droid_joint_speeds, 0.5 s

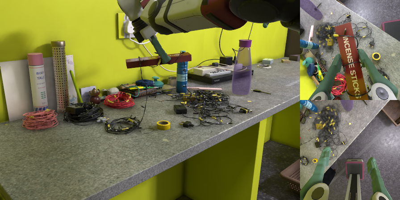R joints 89 12 33 -157 105 -145, 620 -50 312, 22 12 -97, -31 -93 -18, 100. L joints 64 42 43 64 -106 -81, 590 353 217, 18 -52 -83, -98 -19 -9, 43. Torso joints 712. Camera -392 372 355, 96 3 -29, 3 -100 0

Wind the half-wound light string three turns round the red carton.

[0.00, 0.00, 0.00, 0.00, 0.00, 0.00, 0.00, 0.00, 0.00, 0.00, 0.00, 0.00, 0.00, 0.65, 0.000]
